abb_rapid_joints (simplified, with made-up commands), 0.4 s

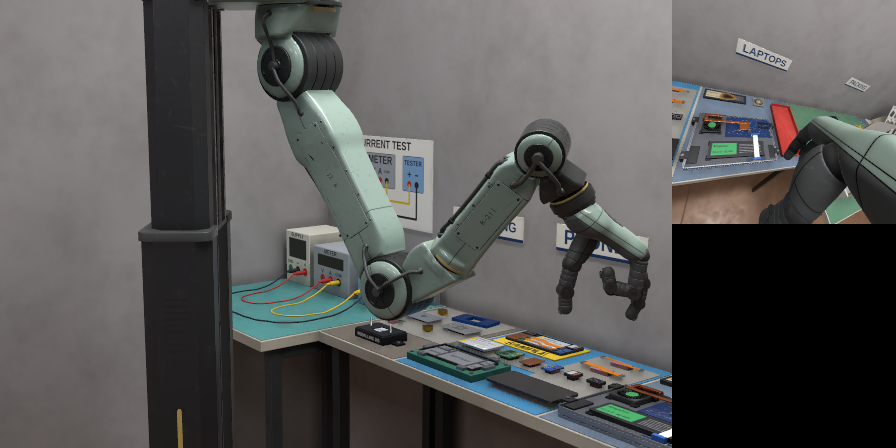R joints 38 25 114 24 -114 -21, 541 -248 240, -9 8 -99, 100 -1 -9, 54, tips 20 3 149, 19 101 149, 8 52 90, -13 49 80. Torso joints 684. Base. Camera 185 -1596 578, -3 99 -16, 100 3 -1
MoveAbsJ [38.3,25.0,114.4,23.7,-113.6,-21.2], v10, fine, tool0;
g_MoveTo 54.1;
Set_thumb [19.7,3.2,148.8];
Set_index [19.4,100.7,148.7];
Set_middle [7.9,52.1,89.6];
Set_ring [-13.3,48.6,79.8];
Set_torso [683.8];
Set_base [0.0,0.0,0.0];

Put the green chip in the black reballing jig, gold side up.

MoveAbsJ [26.4,22.3,114.8,17.3,-112.7,-11.5], v300, fine, tool0;
g_MoveTo 33.2;
Set_thumb [20.8,20.9,132.1];
Set_index [21.3,91.3,132.7];
Set_middle [8.1,52.8,90.1];
Set_ring [-13.3,48.6,79.7];
